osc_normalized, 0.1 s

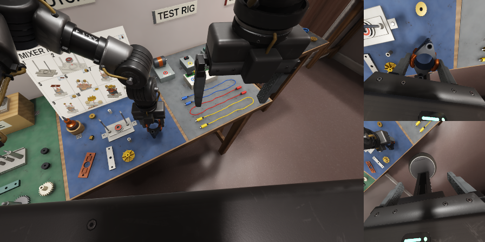R 298 -108 404, 0 0 -100, 0 -100 0, 110. L 446 89 79, 0 0 -100, -1 -100 0, 64. Base. Camera 119 -5 622, 52 -4 -85, -7 -100 0

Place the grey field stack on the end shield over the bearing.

[0.000, 0.000, 0.000, 0.000, 0.000, 0.000, -1.00, 0.012, 0.078, 0.071, -0.001, -0.003, -0.157, 0.05, 0.000, 0.000, 0.000]
